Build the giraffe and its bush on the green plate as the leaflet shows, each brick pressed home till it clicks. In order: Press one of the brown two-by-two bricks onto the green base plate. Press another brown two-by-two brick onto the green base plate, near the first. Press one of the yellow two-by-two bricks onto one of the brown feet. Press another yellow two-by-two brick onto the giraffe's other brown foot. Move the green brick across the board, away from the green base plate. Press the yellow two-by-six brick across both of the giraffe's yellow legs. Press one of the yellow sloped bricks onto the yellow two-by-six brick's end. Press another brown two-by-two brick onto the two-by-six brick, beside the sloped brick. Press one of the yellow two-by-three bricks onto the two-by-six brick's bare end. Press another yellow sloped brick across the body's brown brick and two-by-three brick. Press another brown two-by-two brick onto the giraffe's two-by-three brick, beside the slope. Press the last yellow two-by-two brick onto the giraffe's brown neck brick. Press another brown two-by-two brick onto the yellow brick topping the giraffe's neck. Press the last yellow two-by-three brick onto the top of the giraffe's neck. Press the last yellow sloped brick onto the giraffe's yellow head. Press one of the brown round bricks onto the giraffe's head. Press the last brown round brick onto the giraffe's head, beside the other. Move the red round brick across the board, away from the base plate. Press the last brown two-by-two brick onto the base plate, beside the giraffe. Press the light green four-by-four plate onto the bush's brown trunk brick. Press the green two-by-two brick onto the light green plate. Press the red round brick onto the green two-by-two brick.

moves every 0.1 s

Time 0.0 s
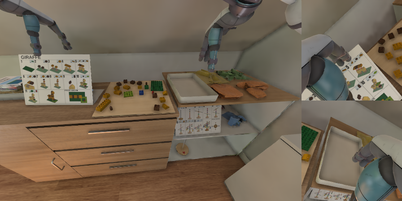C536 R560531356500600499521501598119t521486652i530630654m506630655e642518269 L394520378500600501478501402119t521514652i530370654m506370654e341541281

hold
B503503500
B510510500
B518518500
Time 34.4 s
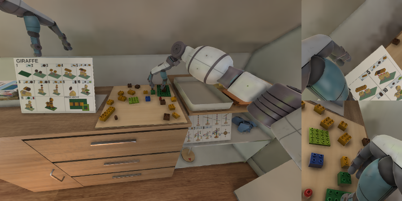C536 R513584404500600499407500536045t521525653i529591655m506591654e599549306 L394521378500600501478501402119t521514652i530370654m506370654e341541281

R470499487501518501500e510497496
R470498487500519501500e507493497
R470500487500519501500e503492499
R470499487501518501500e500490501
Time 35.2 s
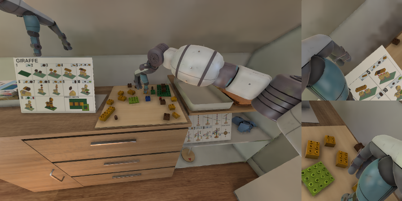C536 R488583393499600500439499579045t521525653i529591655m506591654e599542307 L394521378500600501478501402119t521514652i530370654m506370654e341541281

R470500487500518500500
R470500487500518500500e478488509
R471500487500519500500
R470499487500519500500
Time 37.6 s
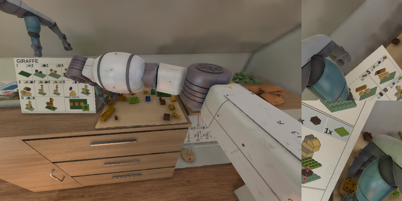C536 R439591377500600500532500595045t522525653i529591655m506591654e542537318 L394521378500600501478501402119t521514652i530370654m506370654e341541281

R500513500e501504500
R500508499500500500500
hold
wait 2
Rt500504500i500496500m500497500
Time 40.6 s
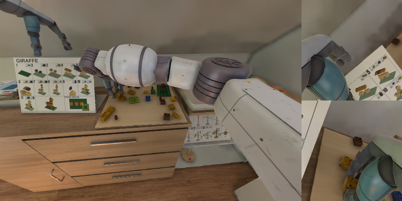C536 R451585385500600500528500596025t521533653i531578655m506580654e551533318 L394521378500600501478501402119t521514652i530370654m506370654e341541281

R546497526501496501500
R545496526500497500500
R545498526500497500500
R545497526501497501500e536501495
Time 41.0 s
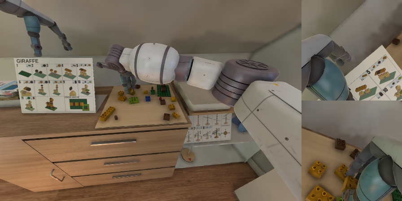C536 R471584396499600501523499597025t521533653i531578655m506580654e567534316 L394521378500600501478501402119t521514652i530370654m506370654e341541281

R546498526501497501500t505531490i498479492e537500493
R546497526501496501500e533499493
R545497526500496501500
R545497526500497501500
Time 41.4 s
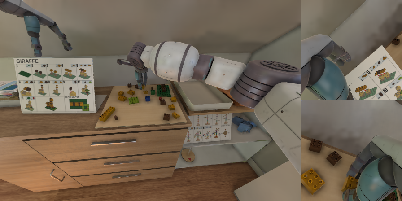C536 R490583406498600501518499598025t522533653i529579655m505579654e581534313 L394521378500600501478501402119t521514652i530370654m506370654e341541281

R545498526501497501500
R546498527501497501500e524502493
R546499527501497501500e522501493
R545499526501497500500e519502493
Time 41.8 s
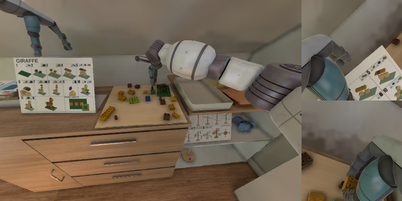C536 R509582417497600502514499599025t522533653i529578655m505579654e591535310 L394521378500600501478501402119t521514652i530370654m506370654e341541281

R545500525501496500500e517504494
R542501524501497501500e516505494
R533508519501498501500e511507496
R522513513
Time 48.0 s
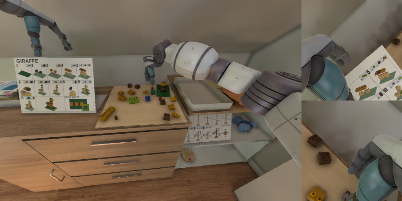C536 R500582418498600501461498592045t521525653i530591655m506591654e590541310 L394521378500600501478501402119t521514652i530370654m506370654e341541281

R463502488500481500500e481503507
R464502488500481500500
R464501488500481500500
R464502488499481500500
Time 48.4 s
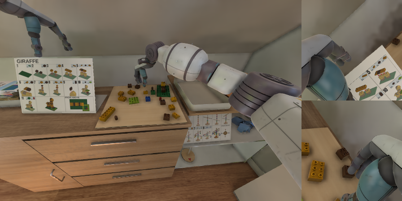C536 R485583414499600500437499578045t521525653i530591655m506591654e582543313 L394521378500600501478501402119t521514652i530370654m506370654e341541281

R463501489499481499500
R464501489500481499500
R464502488500481500500e473503505
R464502488500481500500
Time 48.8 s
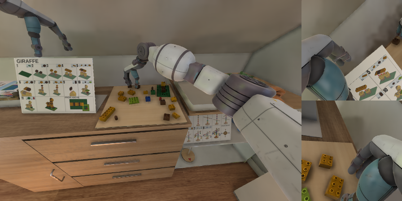C536 R469583409500600500418500557045t521525653i530591655m506591654e570545316 L394521378500600501478501402119t521514652i530370654m506370654e341541281

R464502488500481500500
R465504488500482500500e469495504
R469505490500485500500e473487503
R482502494500491500500e483489502
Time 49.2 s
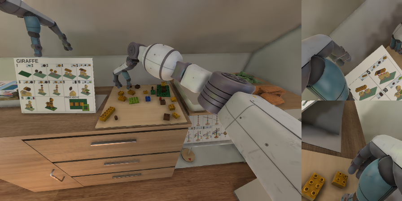C536 R455584404500600500406500534045t521525653i530591655m506591654e558543318 L394521378500600501478501402119t521514652i530370654m506370654e341541281

R494501498500497500500
hold
hold
R495507497e501496500
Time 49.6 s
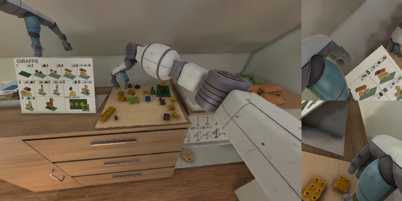C536 R453585404500600500405500531045t521525653i530591655m506591654e556543318 L394521378500600501478501402119t521514652i530370654m506370654e341541281

R490514495e499497500
R491517495500499500500e498501500
R495517497
R499517499
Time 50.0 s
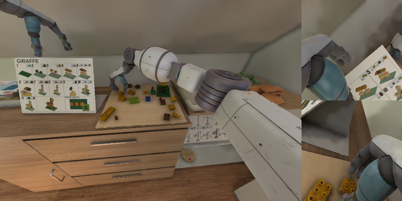C536 R450591402500600500405500531045t521525653i530591655m506591654e555543318 L394521378500600501478501402119t521514652i530370654m506370654e341541281

R500514500
R500507500
R500502500
hold
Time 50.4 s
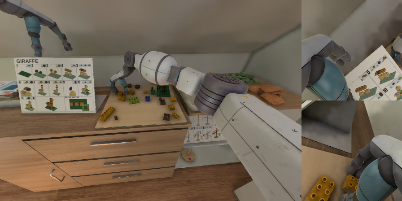C536 R450595402500600500405500531045t521525653i530591655m506591654e555545318 L394521378500600501478501402119t521514652i530370654m506370654e341541281

R500500500
hold
hold
hold
R499500500
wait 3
Rt500503500i500496500m500497500
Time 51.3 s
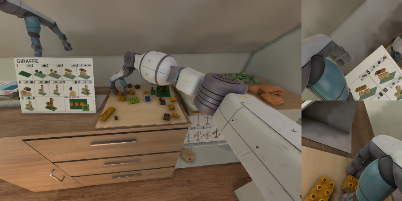C536 R450595402500600500405500531045t521525653i530591655m506591654e555545318 L394521378500600501478501402119t521514652i530370654m506370654e341541281

Rt500505500i500495500m500495500
Ri500495500
Rt500504500i500495500m500495500
Rt500503500i500495500m500495500
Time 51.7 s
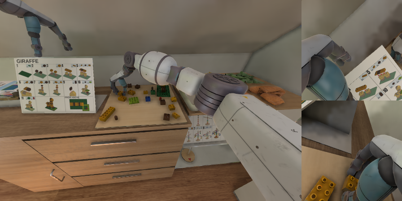C536 R450595402500600500405500531034t521530653i530584655m506585654e555545318 L394521378500600501478501402119t521514652i530370654m506370654e341541281

Rt500503500i500495500m500495500
Rt500504500i500495500m500495500
Rt500499500i500494500m500495500
Rt500504499i500496499m500499499
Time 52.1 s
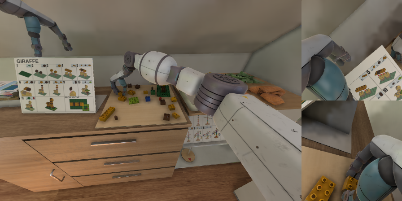C536 R450595402500600500405500531029t521530653i530579655m506580655e555545318 L394521378500600501478501402119t521514652i530370654m506370654e341541281

Rt501517496i500490497m500496498
Rt503529492i500485495m500494497
Rt503531491i499483494m500492497
R500497500t503531490i499481493m500490496
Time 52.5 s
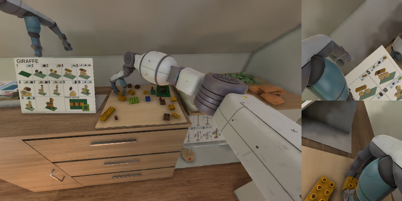C536 R450595402500600500405500531026t521533653i530579655m506580654e555545318 L394521378500600501478501402119t521514652i530370654m506370654e341541281

R500491500i499480493
R500485500
R500480500
R500483500
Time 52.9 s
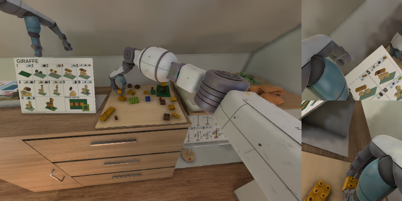C536 R450588402500600500405500531025t521534653i529579655m505580654e555543318 L394521378500600501478501402119t521514652i530370654m506370654e341541281

R500491500
Re499495501
R500500500
hold
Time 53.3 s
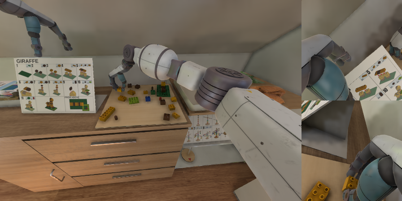C536 R450587402500600500405500531025t521534653i529579655m505580654e555540318 L394521378500600501478501402119t521514652i530370654m506370654e341541281

hold
R516497502500499500500
R533495504499497500500
R547495506499496500500
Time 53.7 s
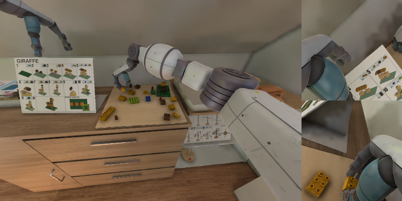C536 R459586403500600500404500528025t521534653i529579655m505580654e560541318 L394521378501600501478501402119t521514652i530370654m506370654e341541281

R550496505499495500500e530501497
R552497505499495499500e530500496
R551496505499495499500e528501495
R550497506499495500500e527502494
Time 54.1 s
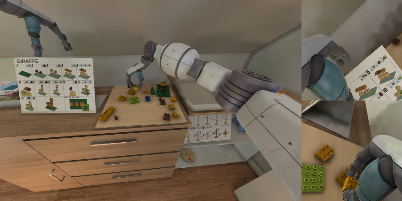C536 R480584405501600499402501521025t521534653i529579655m505580654e573542316 L394521378500600501478501402119t521514652i530370654m506370654e341541281

R551497506499495500500e525499495
R551498506499495499500
R551497506499495499500
R551498506499495499500
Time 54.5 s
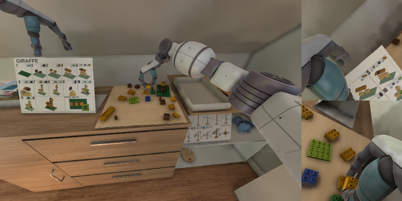C536 R502582407501600499401501514025t521534653i529579655m505580654e583542313 L394521378500600501478501402119t521514652i530370654m506370654e341541281

R551498506499496499500e518500493
R549499506499496499500e515497494
R547500506500495499500e512497496
R537508504e510502497
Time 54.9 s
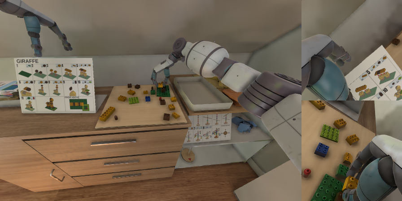C536 R522583409501600499400501507025t521534653i529579655m505580654e590542311 L394521378500600501478501402119t521514652i530370654m506370654e341541281

R525513503499498499500
R512511501
hold
hold
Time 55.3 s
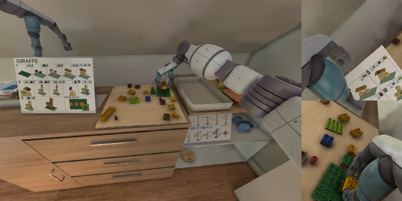C536 R527586409502600498400502506025t521534653i529579655m505580654e592544310 L394521378500600501478501402119t521514652i530370654m506370654e341541281

R499499500
hold
R498501500501501501500
R497502500501503502500
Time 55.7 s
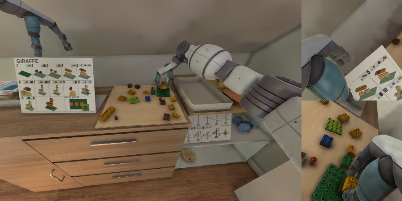C536 R526586409501600499400501507025t521534653i529579655m505580654e592544310 L394521378500600501478501402119t521514652i530370654m506370654e341541281

R498503500501503502500
R500504500
R500503499
hold
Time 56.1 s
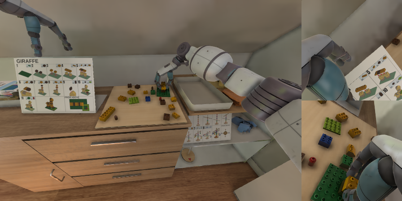C536 R526587409500600500400500509025t521534653i529579655m505580654e594545309 L394521378500600501478501402119t521514652i530370654m506370654e341541281

hold
R501500500
R501500501
R500500502
hold
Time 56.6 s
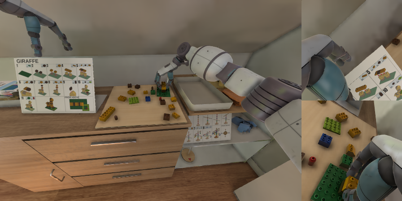C536 R526588410500600500400500509025t521534653i529579655m505580654e593545309 L394521378500600501478501402119t521514652i530370654m506370654e341541281

R498500500
hold
R499501499
R500501499
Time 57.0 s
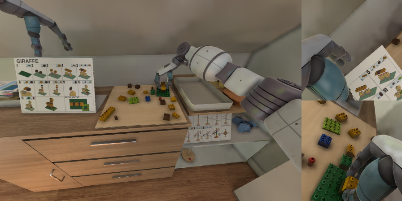C536 R525588409500600500400500509025t521534653i529579655m505580654e593546309 L394521378500600501478501402119t521514652i530370654m506370654e341541281

R501501499
hold
R501502500
R500504501
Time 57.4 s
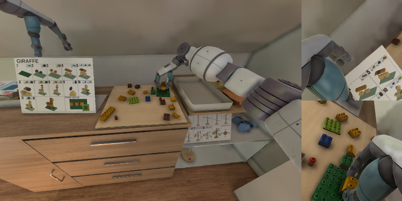C536 R526588409500600500400500509025t521534653i529579655m505580654e594546309 L394521378500600501478501402119t521514652i530370654m506370654e341541281

R500505501
R501507501
R501509501
R501510501
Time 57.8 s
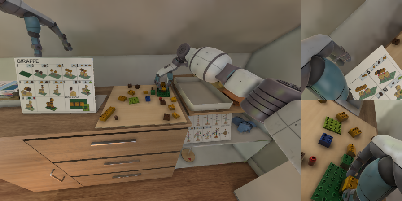C536 R526589410500600500400500509025t521534653i530579655m505580654e593547309 L394521378500600501478501402119t521514652i530370654m506370654e341542281

R500510501
R500512501
R501514501
hold
R500502502
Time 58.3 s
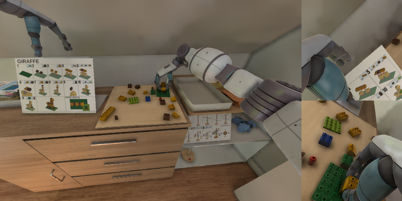C536 R526589410500600500400500509025t521534653i529579654m505580654e593547310 L394521378500600501478501402119t521514652i530370654m506370654e341542281

R500502501
R500503501
hold
hold
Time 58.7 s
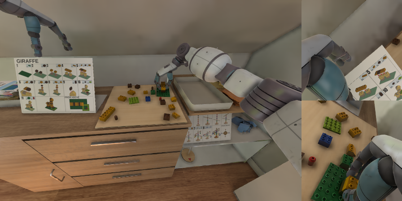C536 R526589410500600500400500509025t521534653i529579655m505580654e593547309 L394521378500600501478501402119t521514652i530370654m506370654e341541281

hold
R501502500t503523494i500485496m501492498
Rt501508498i500495498m500497499
R501501500t500499500i500500499m500500499
Ri500501500m500501500
R501500500t500499500m500501500
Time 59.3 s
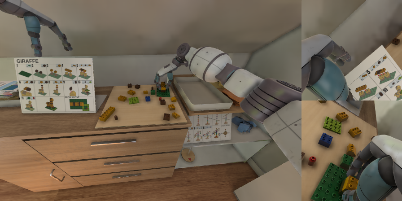C536 R526589409500600500400500509029t521531653i530581654m505581654e593547309 L394521378500600501478501402119t521514652i530370654m506370654e341541281

R500498500i500501500m500501500
R500493500t500497500i500502500m500503500
R499487500t500494500i500508500m500506500
R498483499500504500500t501495500i500507500
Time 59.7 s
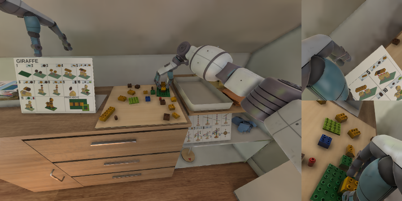C536 R526586409500600500400500509035t521529653i530584655m505585654e593545309 L394521378500600501478501402119t521514652i530370654m506370654e341541281

R495484498500509500500t501498500
R494490497500514500500t501501500i500501500
R493496497500516501500e519495492
R494499497500518501500
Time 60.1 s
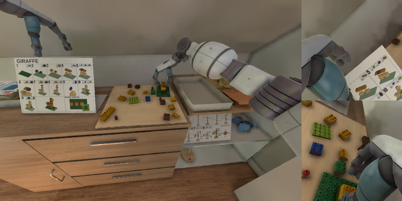C536 R523581409500600499404500527041t521527653i530589655m505588654e599543307 L394521378500600501478501402119t521514652i530370654m506370654e341541281

R493499497500518501500
R493500496500518500500
R493500497501518500500
R493500497501518500500
